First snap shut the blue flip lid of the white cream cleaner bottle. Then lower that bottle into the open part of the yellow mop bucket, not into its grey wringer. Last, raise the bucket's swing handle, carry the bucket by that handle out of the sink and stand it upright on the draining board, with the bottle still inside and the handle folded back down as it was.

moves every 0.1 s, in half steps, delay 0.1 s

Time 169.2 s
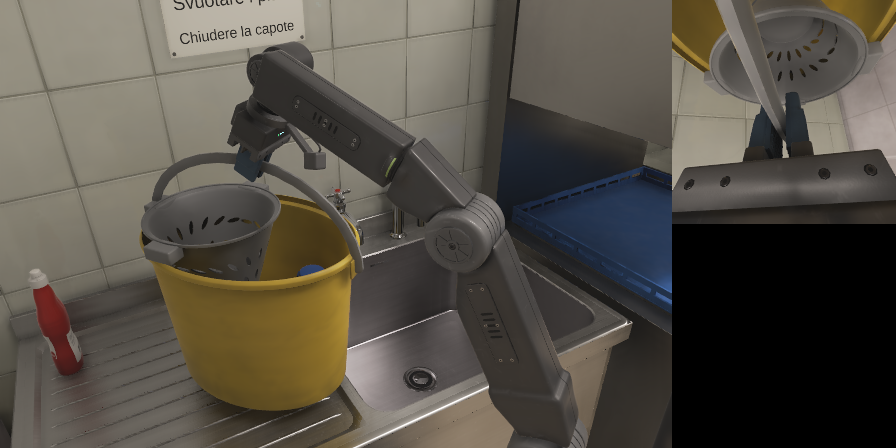C529 R454581438457588522455500411008

R444512469
R455512474
R464512478
R472512483
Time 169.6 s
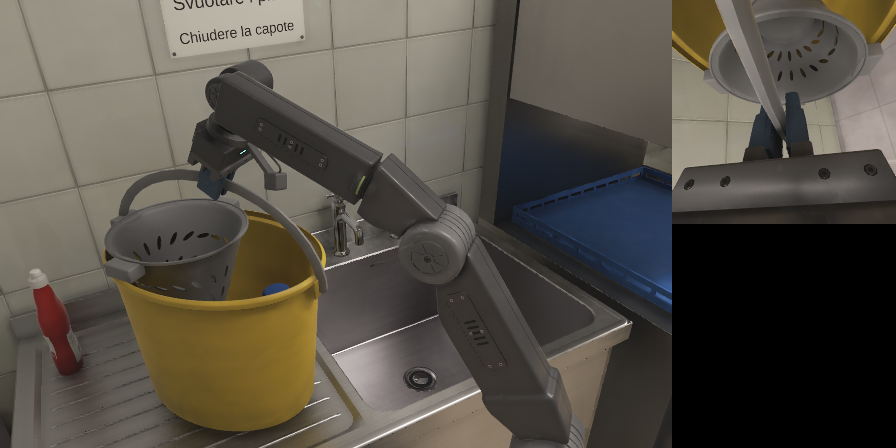C529 R442585432456587522455500411008

R481514487
R495512493
R501510496
R505506495
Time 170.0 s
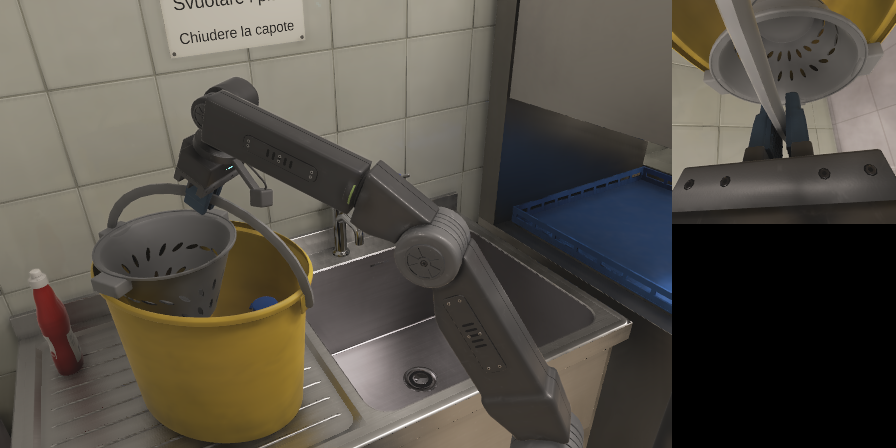C529 R437590430456587522456500410008

R504512497497500496516
R502508500
R500506502500500498500
R500504500
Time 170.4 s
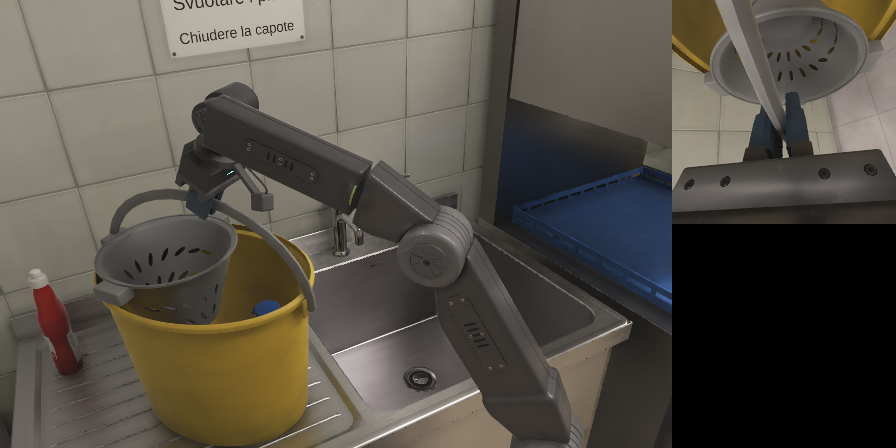C529 R438592430457588521455499410011

hold
hold
R500504500
hold
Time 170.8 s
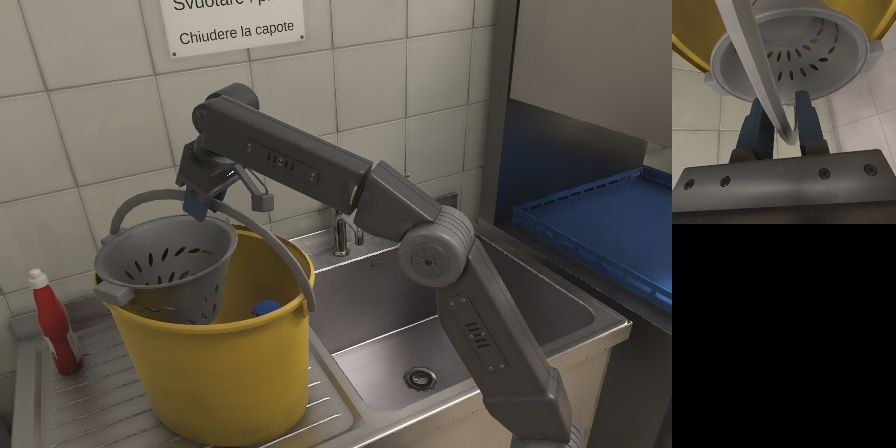C529 R438592430457588521455500410024

hold
hold
R509502519494496501500
R521506539490494502513
R531518557482496501500
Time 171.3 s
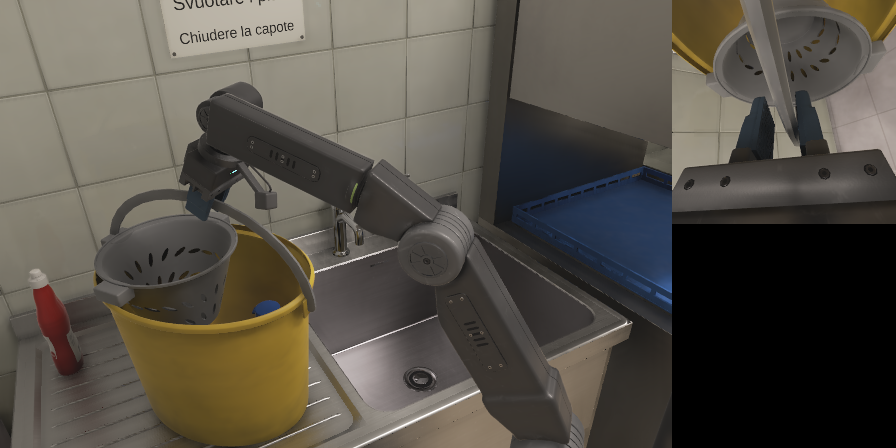C529 R439592433456588518457497410024

R534528567478496502500
R535542571474496503500
R534554565472498503500
R531562557474500503500
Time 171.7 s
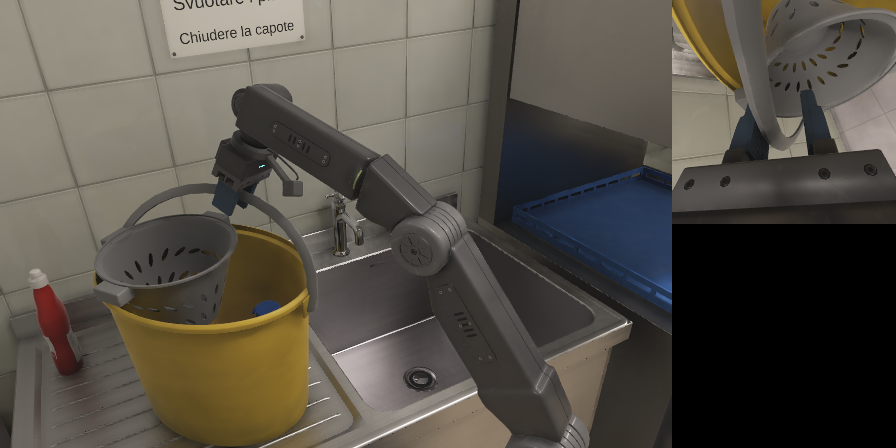C529 R446599447454589502460481410036

R527564548478498502500
R521562539484498501500
R518558533488500500500
R513550528
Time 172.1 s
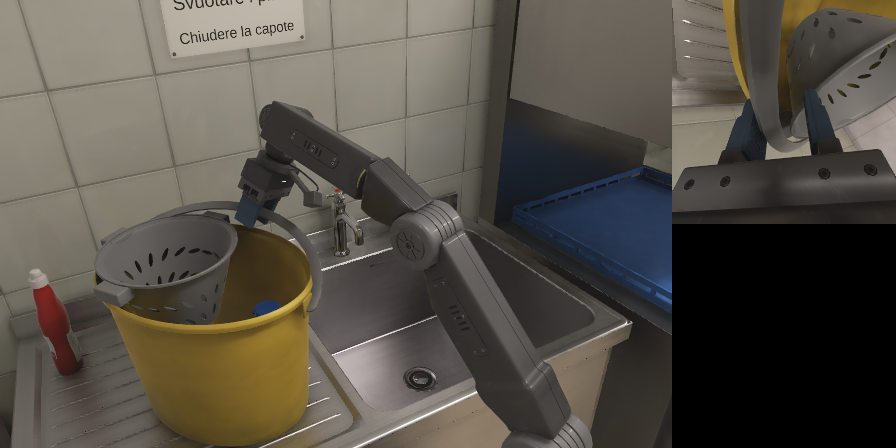C529 R452613456453588488461467414037

R510540523498500500500
R509522517
R506508511
R504500509
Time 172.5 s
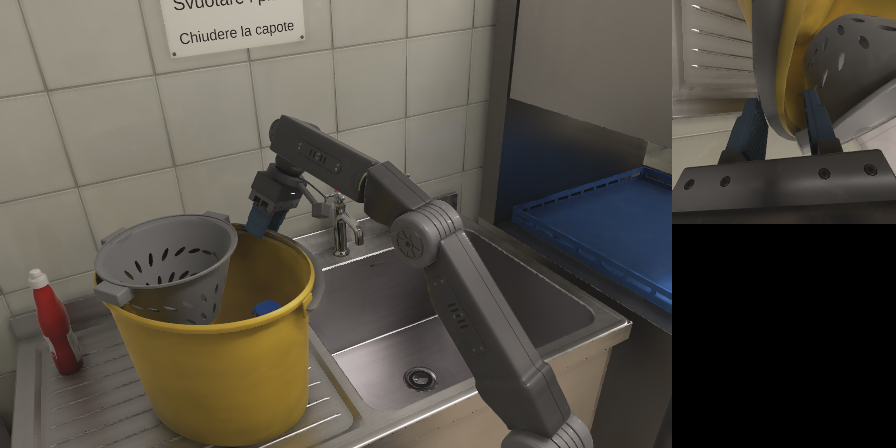C529 R454620461453587486461465415037

R504500509
R503500508
hold
hold
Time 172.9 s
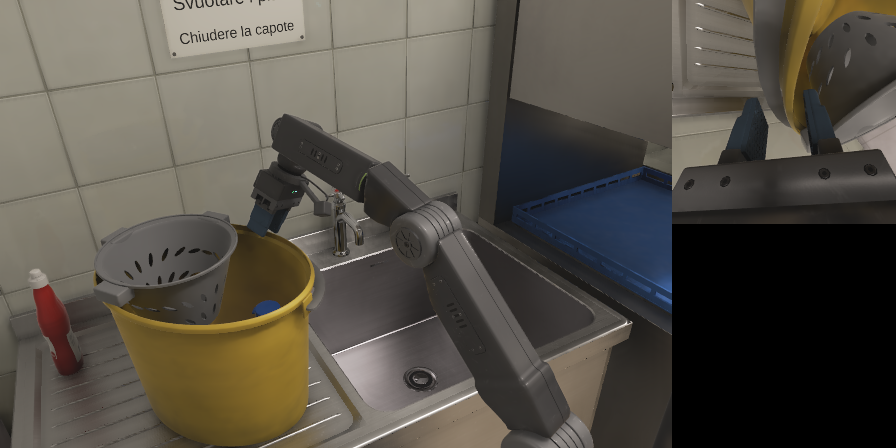C529 R455620463453587486461466415037

hold
R502482500
R506460499500500500540
R516438497501498496540
R529430491505494493540
